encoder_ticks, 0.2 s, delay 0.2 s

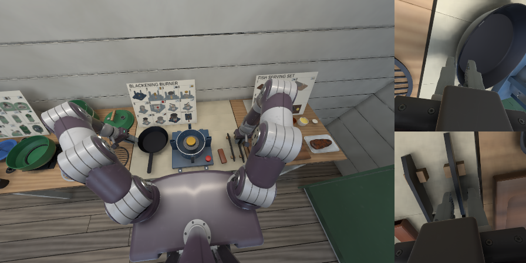R joints 22 34 39 95 0 11 -23, 375 -317 28, 0 0 -100, 1 -100 0, 24. L joints 37 46 30 75 33 49 -55, 425 351 65, 7 -47 -88, 13 -87 47, 19. Torso joints 724. Base. Camera 10 -6 805, 51 -5 -86, -10 -100 0
2302,2440,2492,3131,2052,2177,1785,24,2473,2568,2395,2899,2429,2602,1418,19,724,0,0,2048

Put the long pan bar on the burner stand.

2301,2441,2490,3130,2050,2180,1789,0,2473,2568,2395,2898,2429,2602,1418,19,724,0,0,2048
